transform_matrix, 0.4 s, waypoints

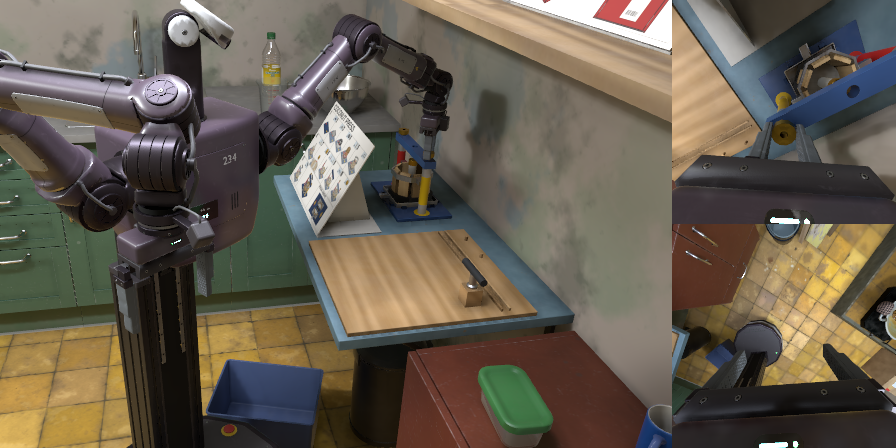R 405 -311 339, 0 0 -100, 0 -100 0, 110. L 155 772 206, 0 1 -100, -33 94 1, 32. Base. Camera 1022 -732 842, -55 70 -46, 77 64 5
right matrix: 1.000 0.000 -0.001 0.405 0.000 -1.000 0.000 -0.311 -0.001 0.000 -1.000 0.339; gripper: 0.110
left matrix: -0.944 -0.330 -0.001 0.155 -0.330 0.944 0.007 0.772 -0.001 0.007 -1.000 0.206; gripper: 0.032
base: 0.000 0.000 0.000

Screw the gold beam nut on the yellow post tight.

right matrix: 1.000 0.000 -0.002 0.405 0.000 -1.000 0.001 -0.311 -0.002 -0.001 -1.000 0.339
left matrix: -0.997 0.080 0.002 0.156 0.080 0.997 0.003 0.772 -0.001 0.004 -1.000 0.206; gripper: 0.021
